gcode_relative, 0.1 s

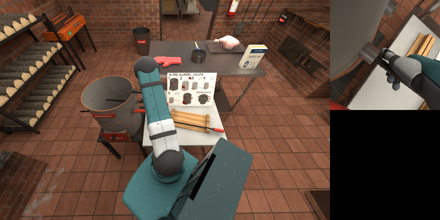R 485 -286 845, -32 51 -80, 43 -68 -60, 0, tips 64 96 80, 23 61 91, 5 60 94. Base. Head -53 52. Camera -15 113 1630, 37 -48 -79, -79 -61 0

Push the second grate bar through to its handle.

G91 G1 X-1.2 Y-1.1 Z-0.1 A0.0 B0.0 C-0.8 S0.0
M100 (index) 0.1 3.2 3.1
M100 (middle) 0.2 6.0 3.9
